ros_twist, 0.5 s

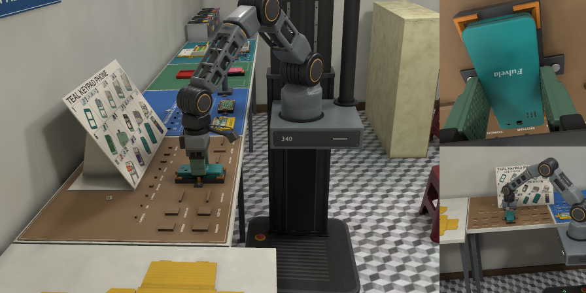R 471 -285 39, 0 0 -100, 100 4 0, 51. Base. Camera 1521 -44 580, -90 -16 -41, -14 99 -6

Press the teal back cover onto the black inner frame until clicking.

twist: {linear: {x: -0.001, y: 0.000, z: -0.024}, angular: {x: 0.00, y: 0.00, z: 0.00}}
gripper: {position: 0.041}
cmd_vel: {linear: {x: 0.000, y: 0.000}, angular: {z: 0.000}}
